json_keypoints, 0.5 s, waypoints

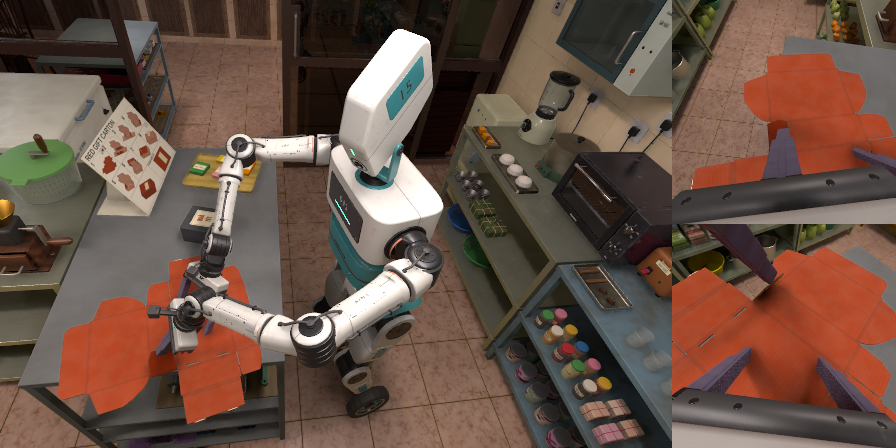R 589 -33 19, 45 27 -85, 52 -86 0, 120. L 674 77 77, 51 -13 -85, -2 -99 14, 0. Base. Camera 501 644 1073, -33 -62 -71, -92 38 9
{"right": {"points": [534.5, -65.6, 121.1, 552.3, 27.1, 19.1, 624.8, -93.0, 19.1]}, "left": {"points": [613.4, 92.4, 179.3, 674.2, 66.7, 78.5, 674.7, 86.5, 75.8]}, "base": [0.0, 0.0, 0.000]}

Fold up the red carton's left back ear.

{"right": {"points": [533.6, -67.2, 106.2, 548.6, 24.2, 2.5, 621.0, -96.1, 2.1]}, "left": {"points": [609.0, 87.3, 148.4, 668.6, 51.5, 50.1, 669.0, 70.9, 45.2]}, "base": [-0.1, 0.2, 0.001]}
